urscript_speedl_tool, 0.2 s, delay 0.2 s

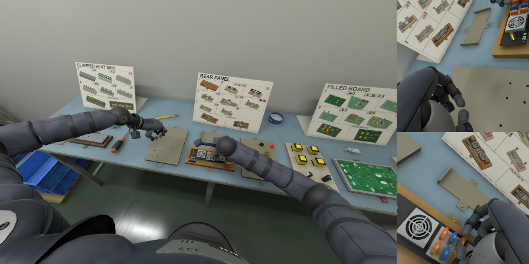R 82 581 360, -7 100 -5, 13 6 99, 6, tips 18 32 107, 19 60 108, 6 45 64, -10 42 57, -22 41 52. L -202 534 421, 0 100 0, -82 0 -57, 0, tips 18 -37 107, 18 -57 108, 6 -43 74, -10 -41 66, -22 -39 59. Base. Camera 1427, 0 76 66, 100 0 0

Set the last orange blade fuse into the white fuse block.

speedl(in_tool([0.000, -0.001, 0.005, 0.00, 0.00, 0.00]), a=5) # right
rq_move(255) # right
set_thumb([0.000, 0.000, 0.000]) # right
set_index([0.000, 0.000, 0.000]) # right
set_middle([0.000, 0.000, 0.000]) # right
set_ring([0.000, 0.000, 0.000]) # right
set_little([0.000, 0.000, 0.000]) # right
speedl(in_tool([0.000, 0.000, 0.000, 0.00, 0.00, 0.00]), a=5) # left
rq_move(255) # left
set_thumb([0.000, 0.000, 0.000]) # left
set_index([0.000, 0.000, 0.000]) # left
set_middle([0.000, 0.000, 0.000]) # left
set_ring([0.000, 0.000, 0.000]) # left
set_little([0.000, 0.000, 0.000]) # left
set_base([0.000, 0.000, 0.00])
